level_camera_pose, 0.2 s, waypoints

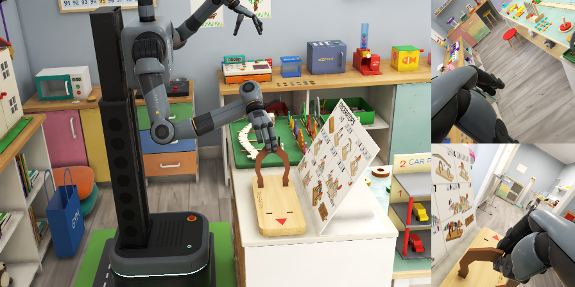R 147 662 1451, 19 92 -35, 1 -35 -94, 0, tips 17 38 123, 24 54 125, 6 54 124, -14 42 57. L 129 456 2348, 0 100 0, -100 0 0, 96, tips 17 13 122, 29 -106 123, 6 -107 125, -18 -107 121. Base. Camera 814, -2 40 92, 100 6 0
R537666613519592465501465406000t500500500i500500500m500500500r500500500 L532614837500600500400500500096t500500500i500500500m500500500r500500500 B500500500

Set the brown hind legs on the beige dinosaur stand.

R537665611519593470500469405000t505528487i499482492m500488493r500499501
